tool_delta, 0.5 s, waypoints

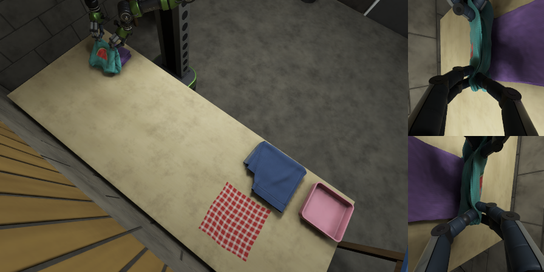R -565 977 980, -3 65 -76, -21 -74 -63, 0, tips 0 -5 145, 12 7 148, -12 10 145. L -463 977 921, -64 65 -41, 43 74 51, 0, tips 0 6 145, 12 -11 148, -12 -12 146. Base. Camera 1113, 8 93 35, 100 -8 0

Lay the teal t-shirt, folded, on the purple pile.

R512449491499497504500t500523486i500478489m500485493 L508552489501498496499t500475485i500523489m500517492 B500500500
